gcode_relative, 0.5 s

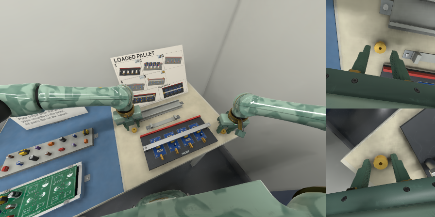R 365 -369 15, 0 0 -100, 21 98 0, 41. L 455 86 47, 1 0 -100, 18 -98 0, 41. Base. Head -10 50. Camera 152 -14 522, 63 -11 -77, -17 -98 0

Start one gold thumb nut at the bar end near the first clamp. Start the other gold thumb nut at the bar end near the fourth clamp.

T2 G91 G1 X-0.7 Y-0.1 Z-22.1
